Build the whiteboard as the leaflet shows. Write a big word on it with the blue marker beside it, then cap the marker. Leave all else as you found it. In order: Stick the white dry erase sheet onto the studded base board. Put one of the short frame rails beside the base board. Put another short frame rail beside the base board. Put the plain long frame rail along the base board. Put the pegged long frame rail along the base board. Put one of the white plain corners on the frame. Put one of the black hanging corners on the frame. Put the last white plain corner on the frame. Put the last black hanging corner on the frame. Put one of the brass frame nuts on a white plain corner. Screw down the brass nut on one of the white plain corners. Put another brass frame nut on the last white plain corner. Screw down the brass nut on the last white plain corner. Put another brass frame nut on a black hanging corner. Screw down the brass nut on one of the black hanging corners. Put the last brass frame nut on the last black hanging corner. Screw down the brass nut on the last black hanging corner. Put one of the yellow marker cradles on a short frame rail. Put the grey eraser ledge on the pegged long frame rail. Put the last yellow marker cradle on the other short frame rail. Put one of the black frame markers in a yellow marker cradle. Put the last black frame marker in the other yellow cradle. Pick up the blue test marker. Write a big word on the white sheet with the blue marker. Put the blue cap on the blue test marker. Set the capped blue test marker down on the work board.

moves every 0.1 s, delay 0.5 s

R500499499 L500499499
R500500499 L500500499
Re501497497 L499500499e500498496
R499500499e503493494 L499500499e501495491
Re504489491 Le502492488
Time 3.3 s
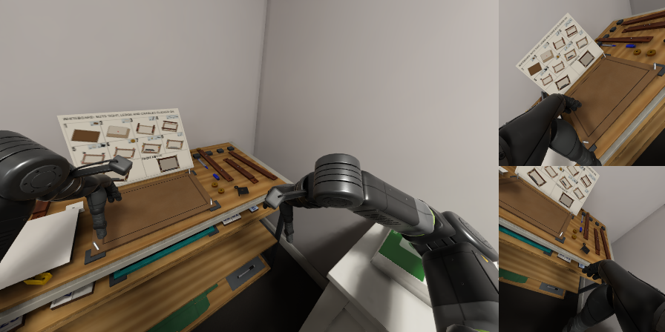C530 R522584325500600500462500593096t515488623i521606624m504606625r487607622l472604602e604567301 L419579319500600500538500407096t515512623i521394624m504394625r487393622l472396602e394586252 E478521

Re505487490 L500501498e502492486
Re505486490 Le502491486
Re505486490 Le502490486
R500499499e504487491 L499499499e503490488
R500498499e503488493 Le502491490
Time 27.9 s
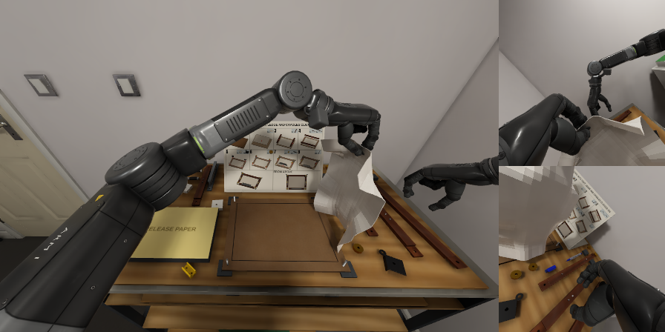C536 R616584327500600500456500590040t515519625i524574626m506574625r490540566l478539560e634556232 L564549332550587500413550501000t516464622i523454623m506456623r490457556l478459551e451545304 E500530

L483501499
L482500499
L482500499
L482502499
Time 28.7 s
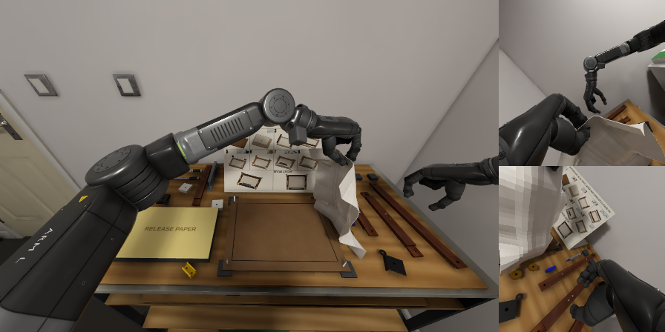C536 R616584327500600500456500590040t515519625i524574626m506574625r490540566l478539560e634556232 L555555332550587500413550501000t516464622i523454623m506456623r490457556l478459551e441547305 E500530

L484509499
L485510499t502469485
L485510499
L486509499
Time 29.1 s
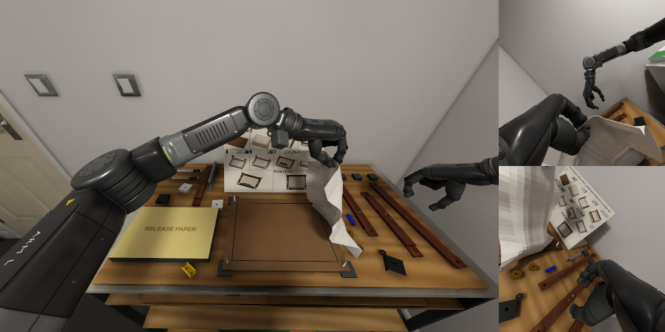C536 R616584327500600500456500590040t515519625i524574626m506574625r490540566l478539560e634556232 L549556332550587500413550501000t516464622i523454623m506456623r490457556l478459551e435549305 E500530

L487508499
L489508499
L490508499
L492506498
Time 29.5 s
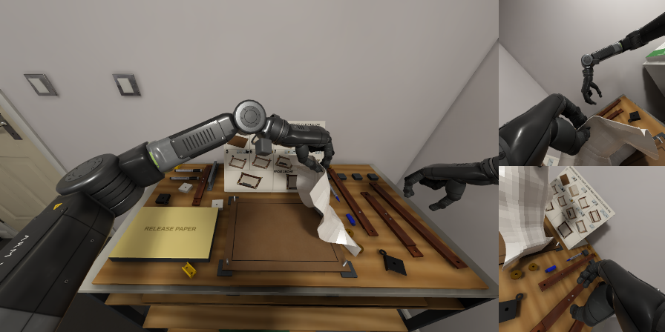C536 R616584327500600500456500590040t515519625i524574626m506574625r490540566l478539560e634556232 L542561332550587500413550501000t516464622i523454623m506456623r490457556l478459551e427553304 E500530

L494503499
hold
hold
L499499499
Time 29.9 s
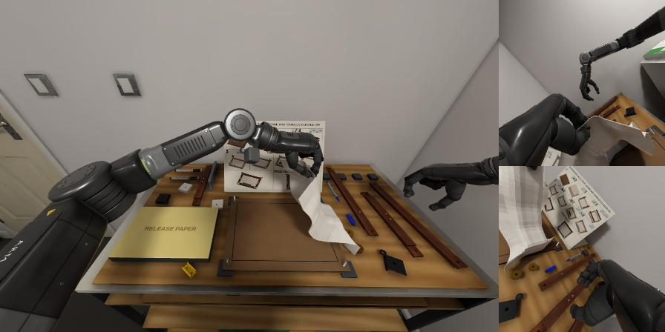C536 R616584327500600500456500590040t515519625i524574626m506574625r490540566l478539560e634556232 L537565332550587500413550501000t516464622i523454623m506456623r490457556l478459551e424555304 E500530

hold
hold
L497500499
L495502499
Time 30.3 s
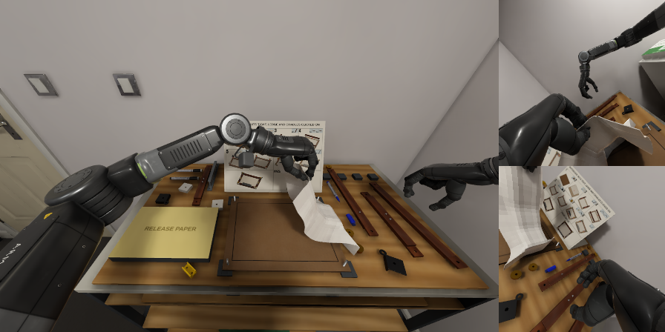C536 R616584327500600500456500590040t515519625i524574626m506574625r490540566l478539560e634556232 L535567332550587500413550501000t516464622i523454623m506456623r490457556l478459551e422557303 E500530

L493504499
L492505499
L492504499
L494503499
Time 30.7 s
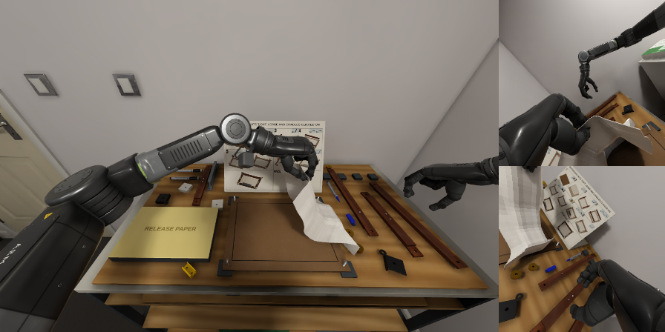C536 R616584327500600500456500590040t515519625i524574626m506574625r490540566l478539560e634556232 L535567332550587500413550501000t516464622i523454623m506456623r490457556l478459551e422557303 E500530

L496501499
Lt501470485
hold
hold
